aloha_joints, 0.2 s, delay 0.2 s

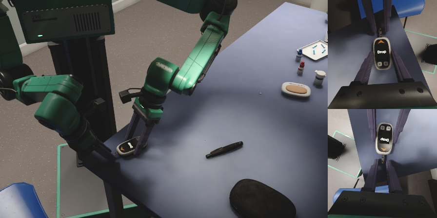R joints 18 -2 -35 100 36 -105 118, 388 55 20, -16 44 -89, 94 34 0, 20. L joints 37 70 -64 113 -100 52 -35, 364 124 16, 15 -41 -90, -94 -34 0, 45. Torso joints 705. Camera 1014 67 706, -74 17 -65, 22 97 -1
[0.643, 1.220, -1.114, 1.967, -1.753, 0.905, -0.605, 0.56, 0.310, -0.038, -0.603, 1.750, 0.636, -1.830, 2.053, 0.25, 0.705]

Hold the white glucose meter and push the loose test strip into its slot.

[0.641, 1.217, -1.115, 1.963, -1.753, 0.904, -0.607, 0.75, 0.370, 0.028, -0.596, 1.825, 0.743, -1.889, 2.121, 0.38, 0.706]
